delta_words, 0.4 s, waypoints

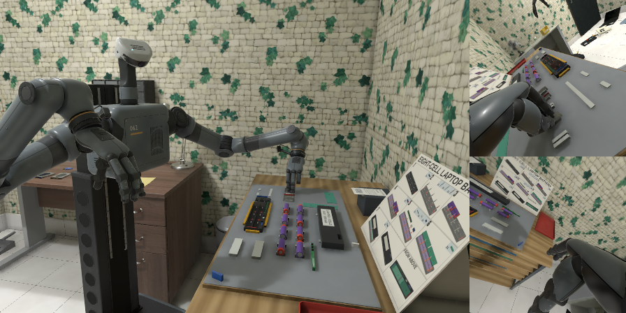R -253 224 661, 0 100 -1, 89 0 -45, 96, tips 17 -13 122, 29 106 123, 6 107 125, -18 107 121. L 246 427 1296, -3 100 -9, 25 9 96, 0, tips 16 -41 123, 24 -53 125, 6 -54 125, -13 -40 61. Base. Camera 461, 0 22 98, 100 -2 0

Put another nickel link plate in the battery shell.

R right 0t500500500i500500500m500500500r500500500 L left 8 up 38 near 12 tipaway 0t505468482i498519491m500517490r500499496 B500500500
